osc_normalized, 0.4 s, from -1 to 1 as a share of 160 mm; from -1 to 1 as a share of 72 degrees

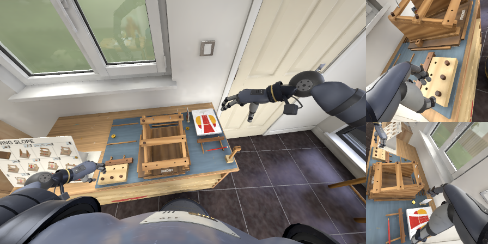R 494 -182 1172, 5 13 -99, 37 92 14, 96, tips 15 -12 123, 24 106 124, 7 107 125, -10 40 66, -22 39 60. L 250 472 875, -1 -1 -100, -86 51 0, 35, tips 15 -22 124, 24 -72 125, 6 -72 125, -10 -40 66, -21 -39 60. Base. Head 6 52. Camera 124 8 1559, 61 6 -79, 11 -99 0

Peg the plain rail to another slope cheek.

[0.000, 0.000, 0.000, 0.000, 0.000, 0.000, -1.00, 0.000, 0.000, 0.000, 0.000, 0.000, 0.000, 0.000, 0.000, 0.000, 0.000, 0.000, 0.000, 0.000, 0.000, 0.000, -0.019, 0.003, -0.017, 0.001, -0.004, -0.003, 0.25, 0.000, 0.000, 0.000, 0.000, 0.000, 0.000, 0.000, 0.000, 0.000, 0.000, 0.000, 0.000, 0.000, 0.000, 0.000, 0.000, 0.000, 0.000, 0.000, 0.000]
